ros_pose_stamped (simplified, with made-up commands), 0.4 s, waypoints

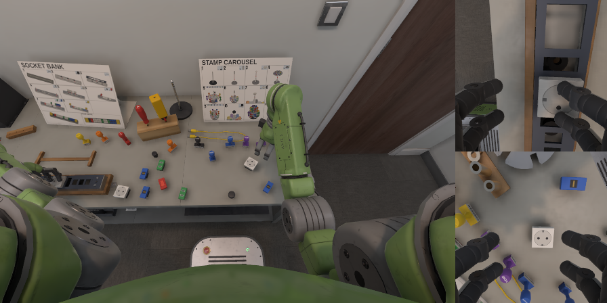R 468 -164 169, 0 1 -100, -84 54 0, 64, tips 18 -40 147, 18 40 146, -18 40 146, -18 -40 146. L 357 697 72, -5 1 -100, 100 -1 -5, 56, tips 18 34 146, 18 -38 147, -18 -38 146, -18 34 145. Base. Camera 95 -8 799, 49 -1 -87, -2 -100 0
right_pose: {position: {x: 0.4680, y: -0.1644, z: 0.1694}, orientation: {x: -0.480, y: 0.877, z: 0.002, w: 0.002}}
right_gripper: {position: 0.0641}
right_thumb: {thumb_x: 0.0184, thumb_y: -0.0404, thumb_z: 0.1468}
right_index: {index_x: 0.0184, index_y: 0.0398, index_z: 0.1464}
right_middle: {middle_x: -0.0184, middle_y: 0.0399, middle_z: 0.1464}
right_ring: {ring_x: -0.0184, ring_y: -0.0400, ring_z: 0.1464}
left_pose: {position: {x: 0.3567, y: 0.6968, z: 0.0719}, orientation: {x: -0.709, y: -0.705, z: 0.015, w: 0.022}}
left_gripper: {position: 0.0558}
left_thumb: {thumb_x: 0.0183, thumb_y: 0.0341, thumb_z: 0.1456}
left_index: {index_x: 0.0184, index_y: -0.0378, index_z: 0.1468}
left_middle: {middle_x: -0.0184, middle_y: -0.0378, middle_z: 0.1462}
left_ring: {ring_x: -0.0184, ring_y: 0.0343, ring_z: 0.1448}
base: {forward: 0.0000, left: 0.0000, turn_left: 0.000}

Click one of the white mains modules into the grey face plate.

right_pose: {position: {x: 0.4682, y: -0.1478, z: 0.1579}, orientation: {x: -0.476, y: 0.879, z: 0.002, w: 0.002}}
right_gripper: {position: 0.0639}
right_index: {index_x: 0.0184, index_y: 0.0402, index_z: 0.1463}
right_middle: {middle_x: -0.0184, middle_y: 0.0402, middle_z: 0.1463}
right_ring: {ring_x: -0.0184, ring_y: -0.0404, ring_z: 0.1464}
left_pose: {position: {x: 0.3528, y: 0.6933, z: 0.0663}, orientation: {x: -0.707, y: -0.706, z: 0.030, w: 0.030}}
left_gripper: {position: 0.0678}
left_thumb: {thumb_x: 0.0181, thumb_y: 0.0450, thumb_z: 0.1478}
left_index: {index_x: 0.0184, index_y: -0.0398, index_z: 0.1468}
left_middle: {middle_x: -0.0184, middle_y: -0.0398, middle_z: 0.1472}
left_ring: {ring_x: -0.0184, ring_y: 0.0452, ring_z: 0.1480}
base: {forward: 0.0001, left: 0.0002, turn_left: 0.000}
